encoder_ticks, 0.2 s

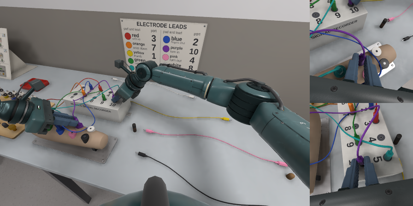R joints 79 3 -85 63 92 -46 -20, 562 165 108, 19 67 -72, 96 -27 0, 13. L joints 86 87 -97 119 109 -43 -35, 425 281 120, 38 -56 -73, -82 -57 0, 13. Torso joints 330. Base. Head 0 42. Camera 112 0 485, 74 0 -67, 0 -100 0
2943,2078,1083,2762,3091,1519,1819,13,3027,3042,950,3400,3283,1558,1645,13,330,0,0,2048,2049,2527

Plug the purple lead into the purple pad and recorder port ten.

2924,2070,1079,2743,3088,1523,1804,0,3011,3033,939,3389,3280,1574,1635,0,330,0,0,2048,2048,2527
